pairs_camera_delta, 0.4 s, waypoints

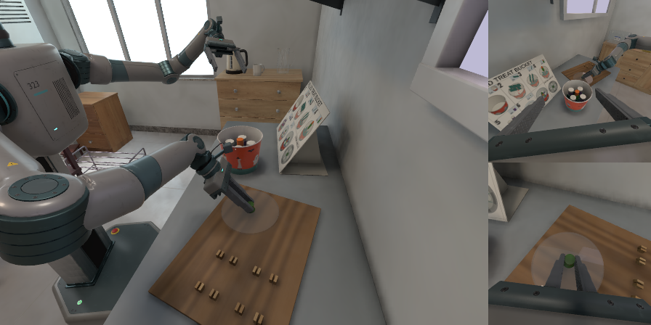R 15 136 697, 64 66 39, -8 56 -82, 24. L -59 -403 930, 35 87 -36, -86 15 -48, 128. Base. Camera 544, -3 -82 -57

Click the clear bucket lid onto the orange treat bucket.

R: position x=-1 y=-21 z=-10 rotation rx=+0.1 ry=+0.0 rz=-0.1 grip=-24 | L: position x=+0 y=+0 z=+1 rotation rx=+0.1 ry=+0.0 rz=-0.1 | base forward=+0 left=+0 turn_left=+0.0
